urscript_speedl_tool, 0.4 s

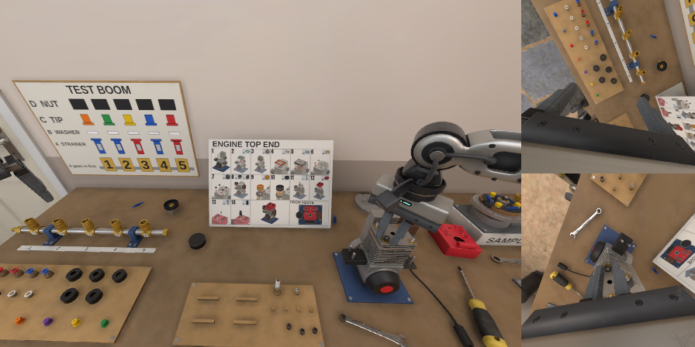R 270 340 276, 0 100 0, -68 0 73, 17. L -414 227 221, -15 96 25, 63 -10 77, 110. Base. Camera 539, 0 55 83, 100 0 0

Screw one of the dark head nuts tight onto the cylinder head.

speedl(in_tool([0.003, 0.001, 0.001, 0.00, 0.01, -2.11]), a=5) # right
rq_move(215) # right
speedl(in_tool([0.000, 0.000, 0.000, 0.00, 0.00, 0.00]), a=5) # left
rq_move(0) # left
set_base([0.000, 0.000, 0.000])
